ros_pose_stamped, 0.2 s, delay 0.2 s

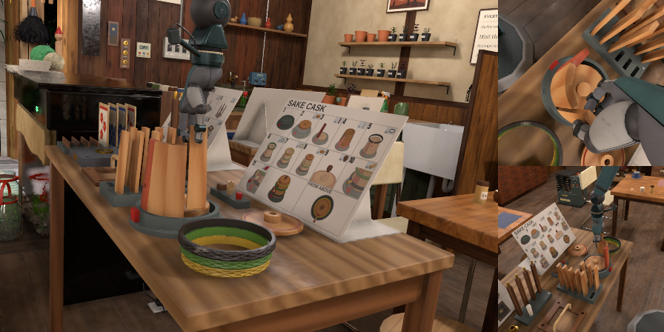R 496 143 196, 18 -57 -80, -24 76 -60, 6, tips 19 58 116, 23 78 99, 4 80 105. Base. Camera 360 -691 323, 26 94 -20, 96 -25 9
pose: {position: {x: 0.4959, y: 0.1434, z: 0.1962}, orientation: {x: -0.144, y: 0.937, z: -0.313, w: 0.049}}
gripper: {position: 0.0061}
thumb: {thumb_x: 0.0192, thumb_y: 0.0576, thumb_z: 0.1164}
index: {index_x: 0.0228, index_y: 0.0777, index_z: 0.0994}
middle: {middle_x: 0.0035, middle_y: 0.0798, middle_z: 0.1049}
base: {forward: 0.0000, left: 0.0000, turn_left: 0.000}

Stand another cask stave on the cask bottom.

pose: {position: {x: 0.4940, y: 0.1444, z: 0.1944}, orientation: {x: -0.152, y: 0.936, z: -0.313, w: 0.052}}
gripper: {position: 0.0000}
thumb: {thumb_x: 0.0197, thumb_y: 0.0626, thumb_z: 0.1134}
index: {index_x: 0.0228, index_y: 0.0773, index_z: 0.0994}
middle: {middle_x: 0.0036, middle_y: 0.0788, middle_z: 0.1051}
